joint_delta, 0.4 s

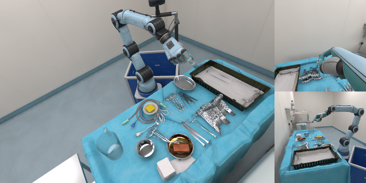R joints -48 -33 11 111 0 36 43, 523 359 318, -4 56 -83, 96 25 12, 0, tips 39 93 113, 34 126 148, 6 48 76, -12 45 70, -26 44 65. Camera 1219 332 848, -63 -29 -71, -21 96 -21

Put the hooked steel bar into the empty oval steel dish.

R266555537468092637965500t500500500i500504497m500500501r500500501l500500500
